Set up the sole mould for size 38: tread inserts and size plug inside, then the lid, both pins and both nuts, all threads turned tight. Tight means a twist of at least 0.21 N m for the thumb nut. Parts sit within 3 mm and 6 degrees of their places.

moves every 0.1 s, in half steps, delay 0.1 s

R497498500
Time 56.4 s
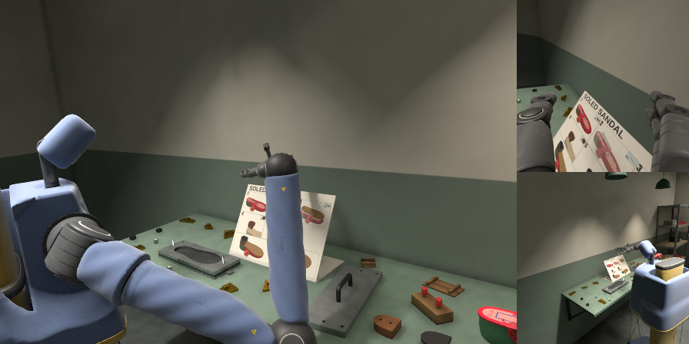C512 R507562579488517598598485515152t500408677i515590678m485590678e511638438

R497494500
R497488500e496496495
R494480501e496488495
R494472501e496480495
R494466501e496472495
R497456500e496464495
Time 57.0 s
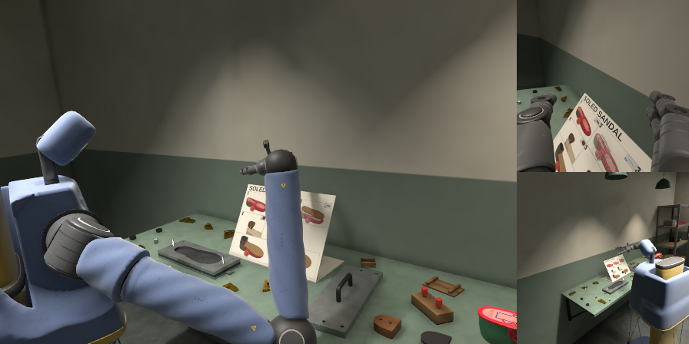C512 R507558579488516598598485515152t500408677i515590678m485590678e511633438

R497450500e496458495
R497444500e500452497
R497440500e501450498
R497444500e500452497
R496448502e498456496
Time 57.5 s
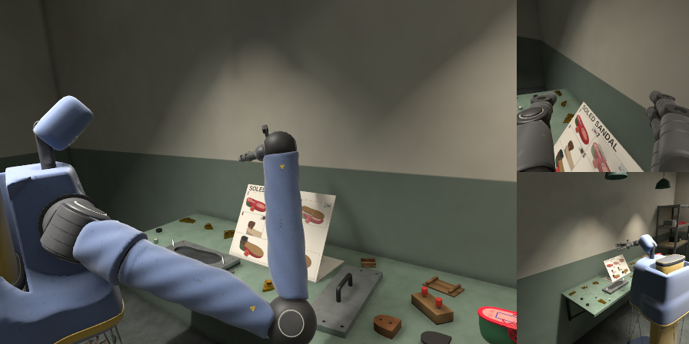C512 R507545579488517598598485515152t500408677i515590678m485590678e512620439

R496452499e497458493
R496456499e497462493
R497458500e496466495
R496454502e497464498
R496454502e496462495
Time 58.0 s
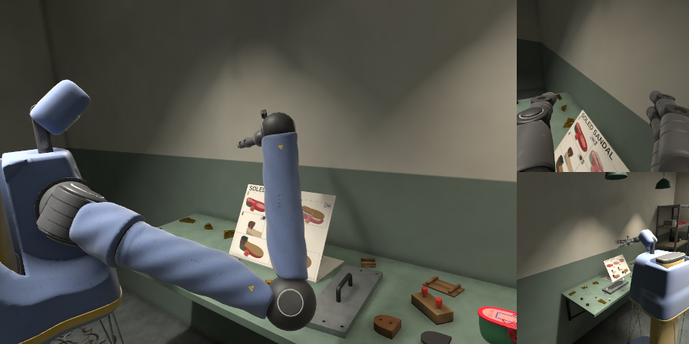C512 R507533579488517598598485515152t500408677i515590678m485590678e512609439

R494454501e497460493
R496458499e496466492
R497458500e496466495
R497458500e496466495
R496458502e496464495
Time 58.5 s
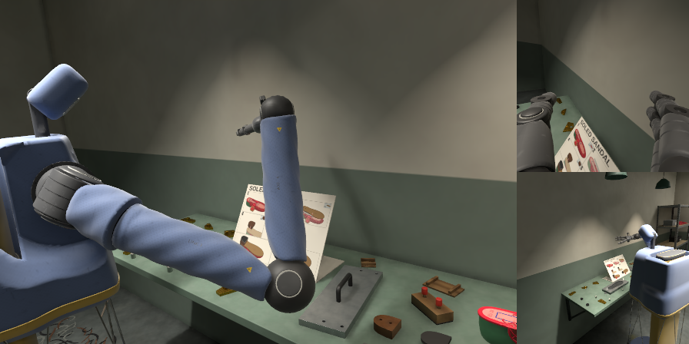C512 R507523579488517598598485515152t500408677i515590678m485590678e512598439

R494454501e496462495
R494450501e498460496
R496452499e498462496
R497458500e496466495
R497456500e496464495
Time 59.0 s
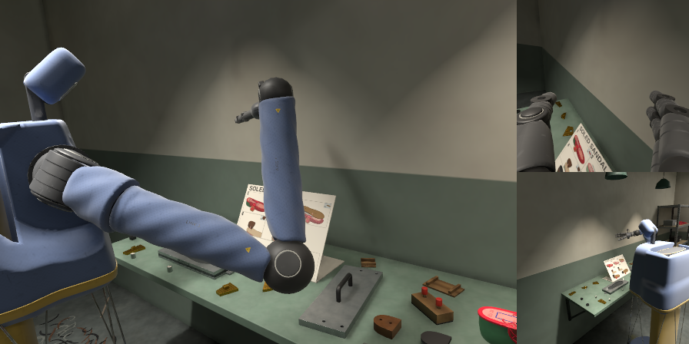C512 R507511579488517598598485515152t500408677i515590678m485590678e512587439

R496456502e496464492
R496456502e496464492
R496454499e496462495
R496452499e496460495
R494452501e497458493
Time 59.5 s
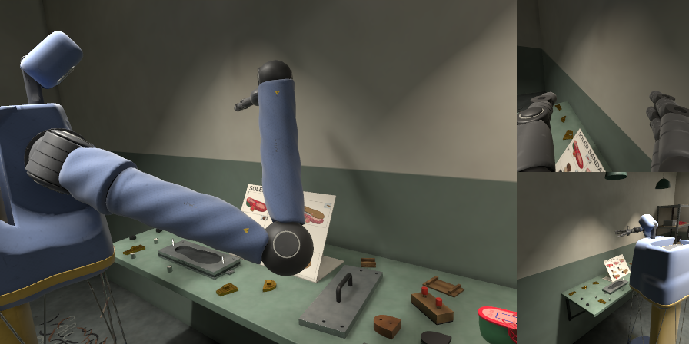C512 R507500579488517598598485515152t500408677i515590678m485590678e512576439

R496454502e497462493
R497456500e496464495
R497456500e496464495
R494458501e495464494
R494462501e494468491
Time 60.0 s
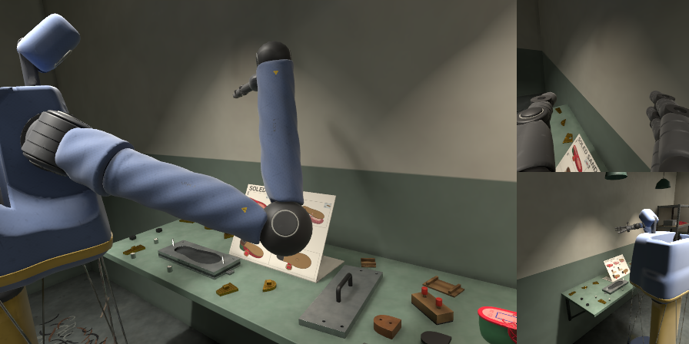C512 R507489579488517598598485515152t500408677i515590678m485590678e512565439

R494470501e493476490
R497480500e493486493
R497488500
hold
hold
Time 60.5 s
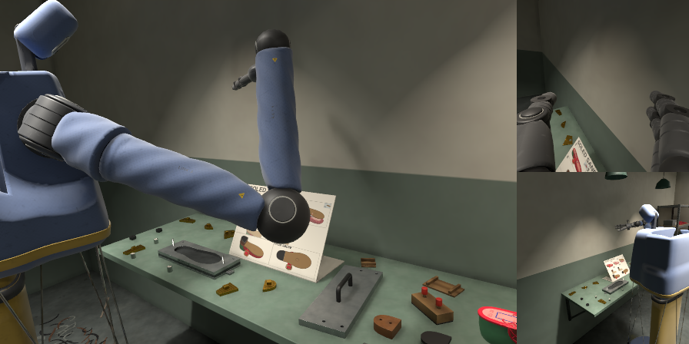C512 R507485579488517598598485515152t500408677i515590678m485590678e511561438

hold
hold
B499501500
B496507502
B491518504
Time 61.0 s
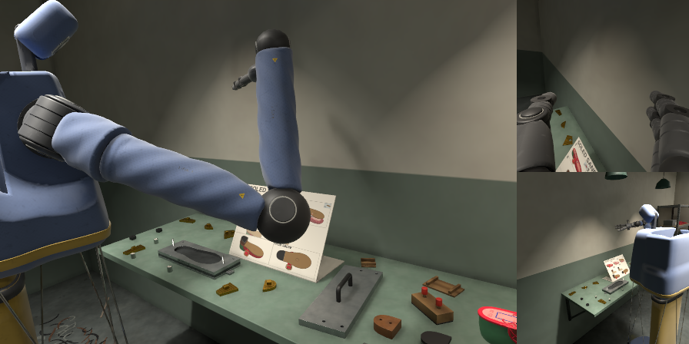C512 R506485579488516598598485515152t500408677i515590678m485590678e510561439

B486529506
B481539508
R488494506 B476547510
B472554512
B470558513
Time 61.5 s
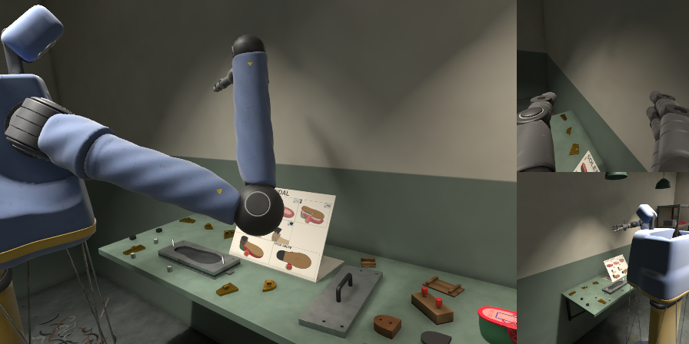C512 R482484596484517597597485518152t500408677i515590678m485590678e492560456

B469561514
B469560513
B471558513
B473553512
B477546510
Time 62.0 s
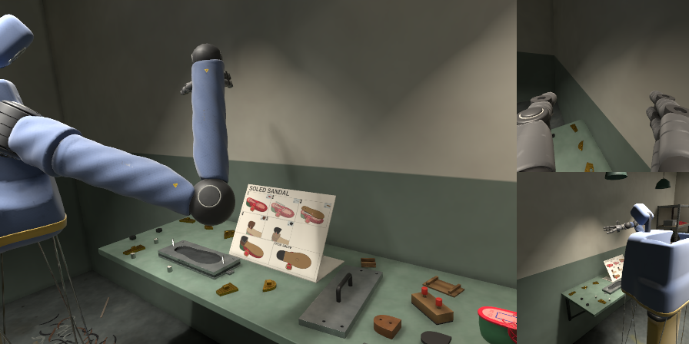C512 R448484618480517597596485522152t500408677i515590678m485590678e464561478

B481537508
B487527506
B492515504
hold
hold
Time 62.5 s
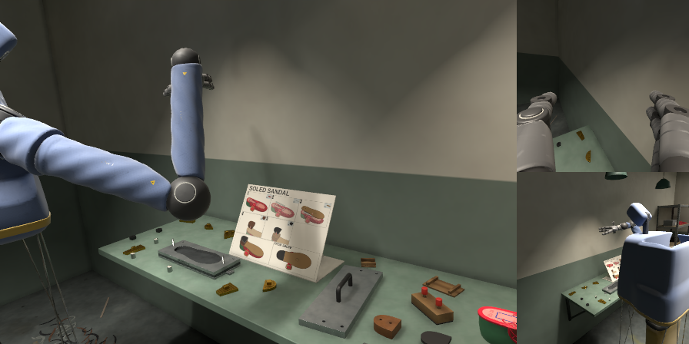C512 R434484626478517596596485524152t500408677i515590678m485590678e452561486

hold
hold
hold
R490496502 E494502
E474507
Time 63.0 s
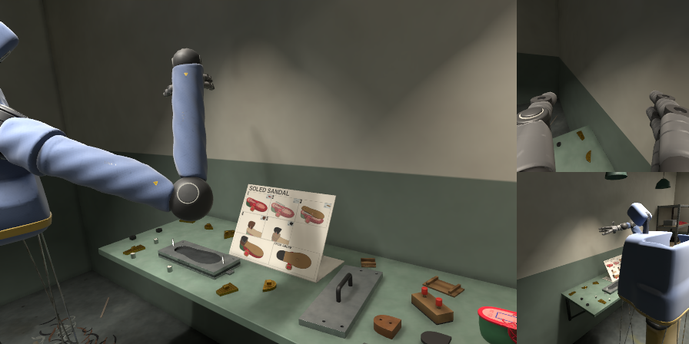C512 R434484626478517596596485524152t500408677i515590678m485590678e452561486

E449513
E433516
E439514
hold
R495496502
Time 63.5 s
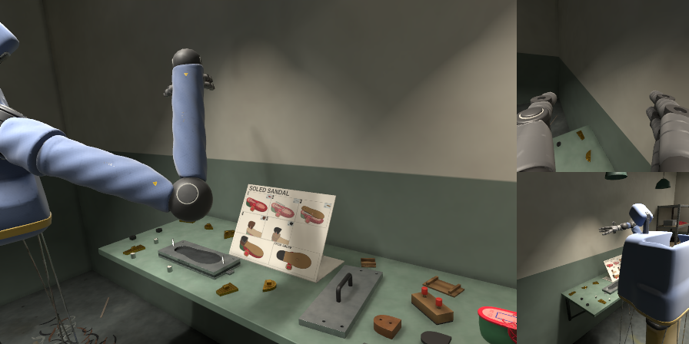C512 R434485626478517596596485524152t500408677i515590678m485590678e452561486

hold
hold
hold
hold
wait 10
R497514516501498494500t500507500i500493500m500493500
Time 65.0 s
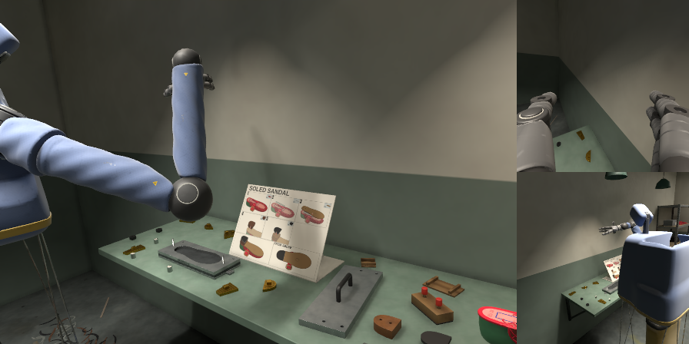C512 R434485626478517596596485524152t500408677i515590678m485590678e452561486

R498532534500498485500t500512500i500488500m500488500
R498552552496496479500t500511500i500489500m500489500
R500564564492496474500t500509499i500490499m500490499
R501576571488492464500t500507499i500489499m500489499
R501584571486488452500t500506500i500489500m500489500
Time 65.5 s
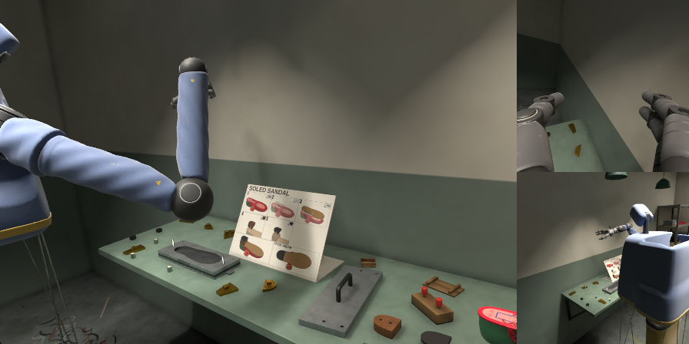C512 R435499639478525594590467530127t500423677i515573678m485573678e453562493

R503588567485484445500t500506500i500488500m500488500e517458510
R503588561486480443500t500507500i500487500m500487500e520450505
R504586550486478443500t500508500i500488500m500488500e517454512
R504586544486476443500t500508500i500488500m500488500e517446510
R506582540485474445500t500508500i500488500m500488500e518444515
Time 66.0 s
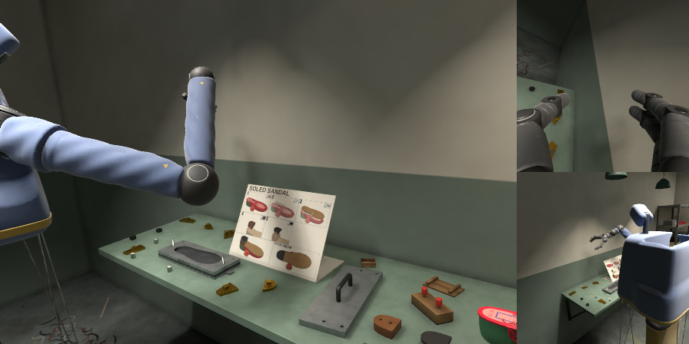C512 R437523655479547586557434549099t500434677i515555678m485555678e457551498

R507580534484470447500t500509500i500488495m500488495e518440515
R504580530484468449500t500510500i500488490m500488490e517438521
R506578525484466449500t500510500i500487483m500487483e514444522
R505578522483464451500t500510500i500489487m500489487e513440524
R507576519484462453500t500511493i500489492m500489492e510446531
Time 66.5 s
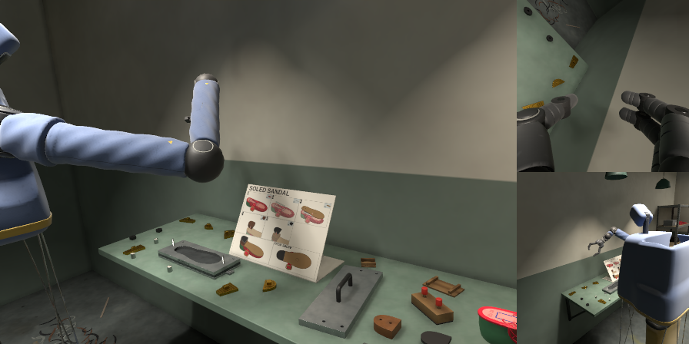C512 R439546662482566573506427568064t500448677i515535663m485535663e461536504

R507574514483460455500t500512488i500496497m500496497e509446535
R506574511482458457500t500512484i500496499m500496499e507446538
R508570510481456459500t500512488i500497500m500497500e507432538
R507572508482454461500t500510493i500497500m500497500e504436544
R508572506482452463500t500508497e502436545
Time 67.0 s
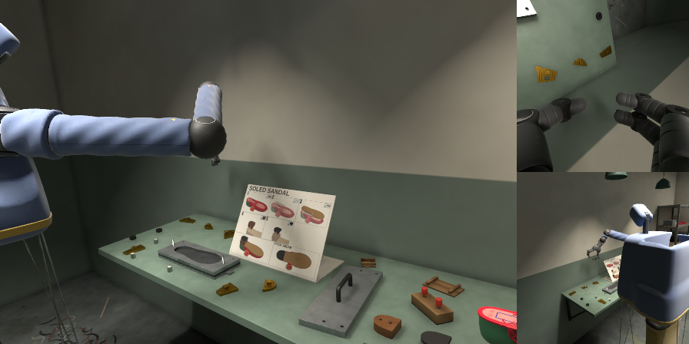C512 R442566665485582555453445569038t500467659i515528660m485528660e463520514

R508574501481452465500t500496503i500498499m500498499e499436550
R509572500480450467500t500501501i500493498m500493498
R510572498481450469500t500502500i500499500m500499500
R508576497479448473500t500505498i500501501m500501501
R510576493478446475500i500503501m500503501
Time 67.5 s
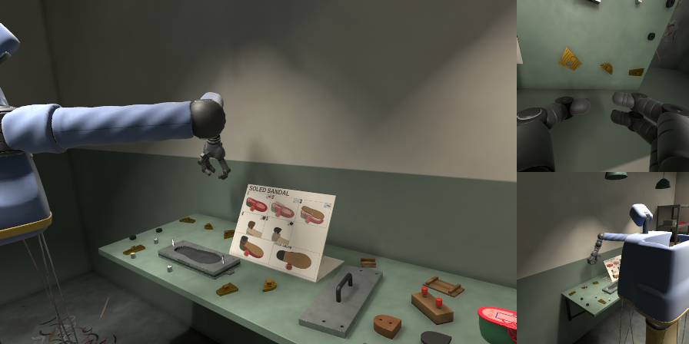C512 R446587664490593534414474545031t500471659i515525660m485525660e461510528

R509578491479446478500
R508582488479446479500
R508586486477444483500
R510590483476444485500e475410581
R509594480479448488500e472404582
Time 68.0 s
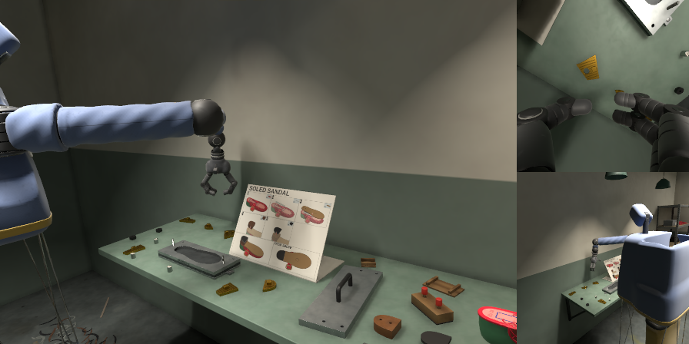C512 R449610661494599512400493501032t500472659i515526660m485526660e457507544

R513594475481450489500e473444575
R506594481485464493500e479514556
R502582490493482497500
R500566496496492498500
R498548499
